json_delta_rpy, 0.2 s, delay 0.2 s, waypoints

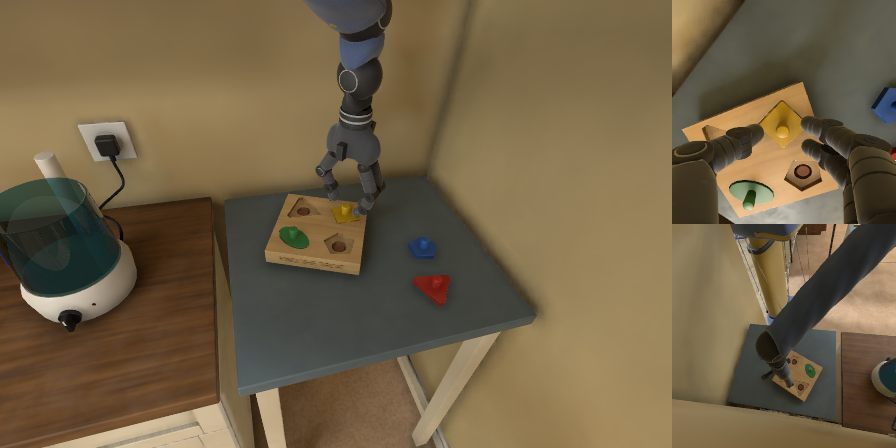R 413 -788 80, 0 0 -100, -86 50 -1, 44, tips 0 -36 176, 15 29 178, -15 33 178. Base. Camera 431 -177 551, 1 -75 -67, -100 -5 5

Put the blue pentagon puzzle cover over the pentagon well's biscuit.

{"arm": {"position": {"x": -65.6, "y": 24.1, "z": 13.5}, "rotation": {"roll": 0.3, "pitch": 0.0, "yaw": 0.1}, "grip": 0.23, "thumb": {"thumb_x": 0.0, "thumb_y": 5.7, "thumb_z": 0.0}, "index": {"index_x": 0.0, "index_y": -0.8, "index_z": 0.0}, "middle": {"middle_x": 0.0, "middle_y": -5.0, "middle_z": 0.0}}, "base": {"forward": 0.1, "left": -0.2, "turn_left": 0.0}}
